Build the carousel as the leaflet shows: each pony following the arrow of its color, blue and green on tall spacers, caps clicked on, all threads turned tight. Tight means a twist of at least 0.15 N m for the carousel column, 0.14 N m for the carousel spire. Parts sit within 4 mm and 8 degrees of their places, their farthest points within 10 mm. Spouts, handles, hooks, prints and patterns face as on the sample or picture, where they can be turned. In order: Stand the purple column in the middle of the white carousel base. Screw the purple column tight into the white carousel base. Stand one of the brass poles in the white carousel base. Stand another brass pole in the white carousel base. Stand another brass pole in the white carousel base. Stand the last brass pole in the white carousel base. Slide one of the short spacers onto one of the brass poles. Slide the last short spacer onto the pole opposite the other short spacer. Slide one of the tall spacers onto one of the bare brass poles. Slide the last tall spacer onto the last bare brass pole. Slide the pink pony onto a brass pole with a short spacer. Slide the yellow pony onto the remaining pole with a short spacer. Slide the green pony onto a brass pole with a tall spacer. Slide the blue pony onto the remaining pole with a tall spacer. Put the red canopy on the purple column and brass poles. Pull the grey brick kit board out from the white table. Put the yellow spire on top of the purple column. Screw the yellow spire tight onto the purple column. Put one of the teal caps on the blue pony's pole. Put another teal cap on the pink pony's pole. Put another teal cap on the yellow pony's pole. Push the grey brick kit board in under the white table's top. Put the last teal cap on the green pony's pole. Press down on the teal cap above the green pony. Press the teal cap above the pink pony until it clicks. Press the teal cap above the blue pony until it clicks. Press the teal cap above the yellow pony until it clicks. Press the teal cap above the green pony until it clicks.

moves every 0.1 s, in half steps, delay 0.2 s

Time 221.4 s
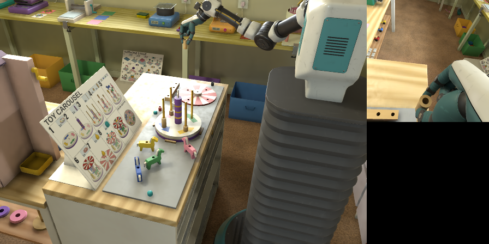C536 R500659636481593469420503559008t515529624i516559626m507544569r490541562l479540556e590633587

B488535499
B485541499
B483547499
B482551500
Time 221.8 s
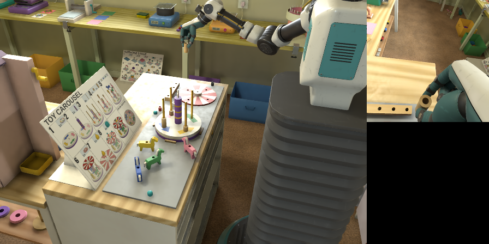C536 R502658621481593469420503559008t515529624i516559626m507544569r490541562l479540556e592634572

B481555499
B480558499
B479560499
B479560499
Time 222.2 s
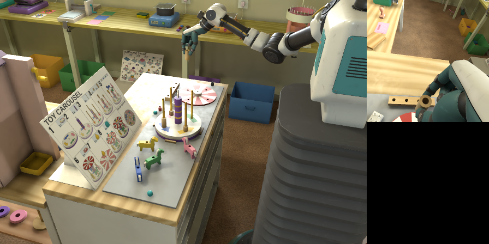C536 R503658597481593469420503560008t515529624i516559626m507544569r490541562l479540556e593633548

B479558499
B480556499
B481553500
B482550500
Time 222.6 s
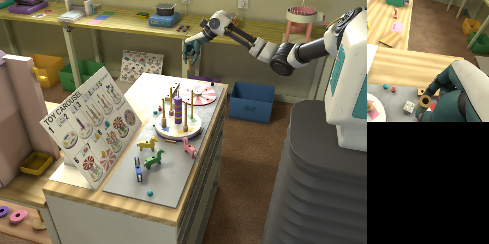C536 R505658571480593469420503560008t515529624i516559626m507544569r490541562l479540556e594633522

B484546499
B486539499
B489532500
B491524500
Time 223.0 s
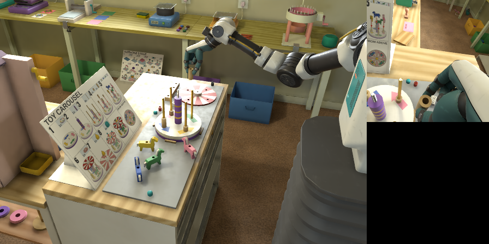C536 R506658550480593469420503560008t515529624i516559626m507544569r490541562l479540556e595633502

B494517500
B497508500
hold
hold
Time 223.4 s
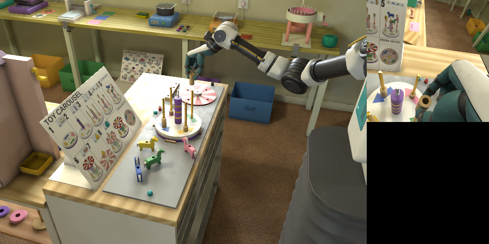C536 R507658542480593469420503560008t515529624i516559626m507544569r490541562l479540556e596633494

R502506499
R505510497
R506514494
R503512493
